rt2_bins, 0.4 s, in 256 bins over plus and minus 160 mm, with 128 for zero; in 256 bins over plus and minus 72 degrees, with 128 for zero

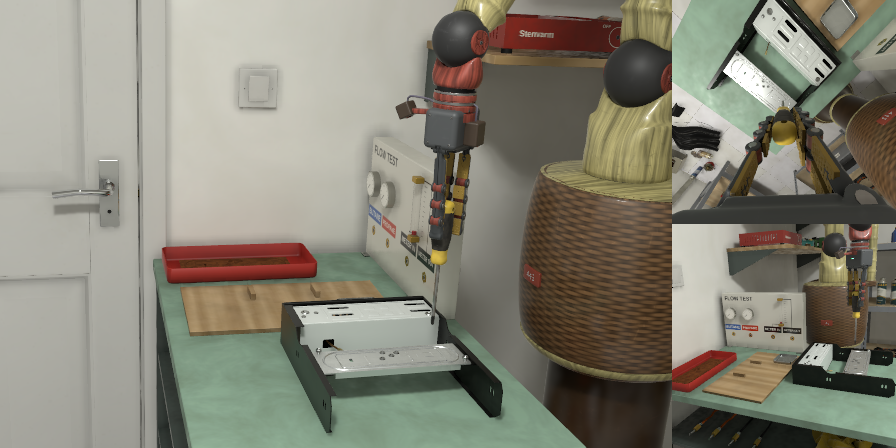R 465 173 270, 0 -1 -100, -72 -69 0, 31. Camera 976 1344 620, -27 -92 -27, -96 26 5

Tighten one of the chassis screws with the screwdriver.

0 109 163 128 128 128 202 213
